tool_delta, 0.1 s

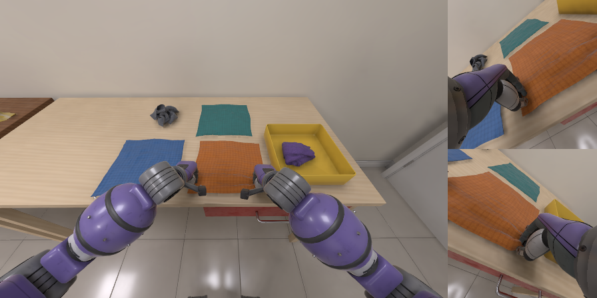R 117 477 252, -1 100 1, 5 -1 100, 4, tips 18 40 122, 21 58 124, 4 60 124, -13 58 122. L -108 476 264, 1 100 1, -5 1 -100, 3, tips 16 -39 123, 21 -57 124, 4 -58 124, -12 -58 122. Base. Head 0 48. Camera 1291, 0 74 67, 100 0 0

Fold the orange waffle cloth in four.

R499501503501500500496t498506498i500497499m500498500r500499500 L499498504499500500497t500494498i500503499m500502499r500503500
